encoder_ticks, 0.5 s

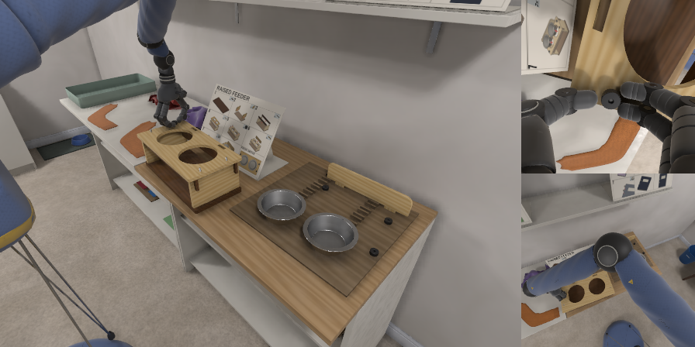R joints 109 -6 -129 81 -52 24 -3, 804 175 155, 0 0 -100, -100 -3 0, 26, tips 0 -25 159, 15 24 160, -15 24 160. Torso joints 774. Base. Camera 55 -794 685, 68 48 -56, 57 -82 0
3284,1984,576,2966,1459,2324,2010,26,0,-25,159,15,24,160,-15,24,160,774,0,0,2048

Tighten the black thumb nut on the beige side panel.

3354,1920,446,2988,1631,2391,1391,26,0,-25,159,15,24,160,-15,23,160,773,0,0,2048
